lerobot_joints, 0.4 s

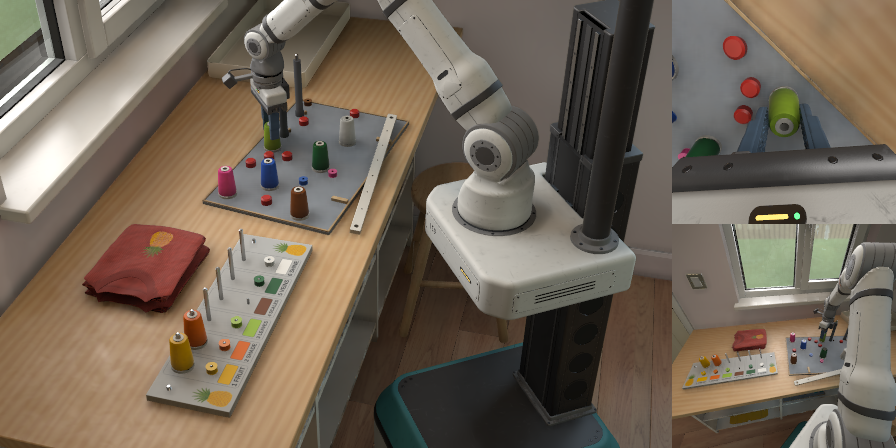R joints 55 39 95 0 45 -60, 388 -473 58, 0 -1 -100, 9 -100 1, 34. Torso joints 457. Base. Camera 820 1350 1176, -24 -76 -60, -95 32 -2
{"j1.pos": 55.1, "j2.pos": 39.4, "j3.pos": 94.9, "j4.pos": -0.3, "j5.pos": 45.4, "j6.pos": -60.1, "grip.pos": 31, "t1.pos": 456.6, "forward.pos": 0.0, "left.pos": 0.0, "turn_left.pos": 0.0}

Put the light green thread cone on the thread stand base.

{"j1.pos": 51.9, "j2.pos": 34.7, "j3.pos": 94.3, "j4.pos": -0.6, "j5.pos": 50.8, "j6.pos": -55.8, "grip.pos": 25, "t1.pos": 456.6, "forward.pos": 0.0, "left.pos": 0.0, "turn_left.pos": 0.0}
